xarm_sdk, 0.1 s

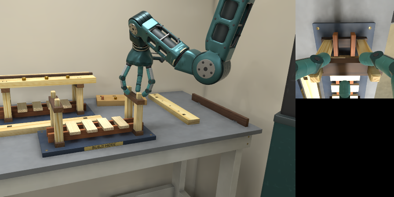R 440 15 162, 2 7 -100, -60 80 5, 51, tips 0 -34 152, 29 17 153, -29 17 153. Base. Camera -241 720 425, 64 -72 -28, -74 -67 5
arm.set_servo_cartesian([439.7, 15.3, 161.9, 177.4, 3.5, -143.2])
arm.set_gripper_position(294)
arm.move_thumb(0.0, -33.7, 152.2)
arm.move_index(29.4, 16.9, 152.6)
arm.move_middle(-29.4, 17.0, 152.8)
base.move(0.0, 0.0, 0.0)

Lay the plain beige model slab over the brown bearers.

arm.set_servo_cartesian([463.1, 15.6, 193.3, 177.4, 3.5, -143.2])
arm.set_gripper_position(447)
arm.move_thumb(0.0, -49.5, 152.2)
arm.move_index(43.1, 25.1, 152.6)
arm.move_middle(-43.2, 24.6, 152.8)
base.move(0.2, 0.0, 0.0)
